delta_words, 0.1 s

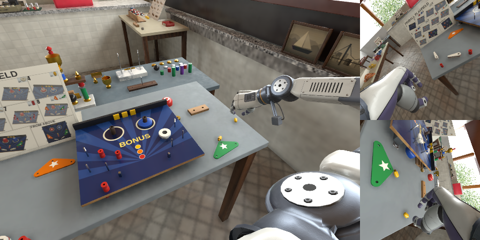R 249 462 591, 10 87 49, -98 0 20, 13, tips 15 27 124, 15 66 125, 6 44 74, -10 40 66, -21 39 59. L -546 328 -110, 0 100 0, 55 0 -84, 15, tips 16 -26 124, 15 -68 126, 6 -44 74, -10 -40 66, -21 -39 60. Base. Head -39 40. Camera 1335, 0 65 76, 100 0 0

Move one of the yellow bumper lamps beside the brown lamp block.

R right 1 down 15 tipaway 0 close 1t500501500i499500500m500500500r500500500l500500500 L right 0 tipaway 0t500500500i500500500m500500500r500500499l500500500
